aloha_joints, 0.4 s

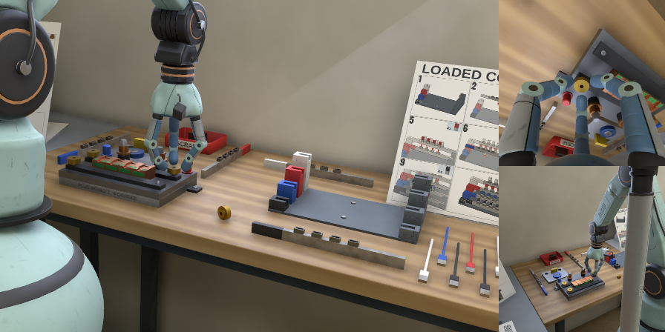R joints 4 20 124 1 29 -97, 380 -25 64, 0 0 -100, -4 100 0, 30, tips 0 -23 147, 20 11 147, -20 11 147. Torso joints 286. Base. Camera -483 -500 381, 89 34 -31, 37 -92 7
[0.066, 0.343, 2.168, 0.026, 0.507, -1.700, 0.21, 0.000, -0.023, 0.147, 0.020, 0.011, 0.147, -0.020, 0.011, 0.147, 0.286, 0.000, 0.000, 0.000]

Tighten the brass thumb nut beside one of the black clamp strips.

[0.061, 0.357, 2.169, 0.007, 0.490, -2.638, 0.21, 0.000, -0.023, 0.147, 0.020, 0.011, 0.147, -0.021, 0.011, 0.147, 0.286, 0.000, 0.000, 0.000]
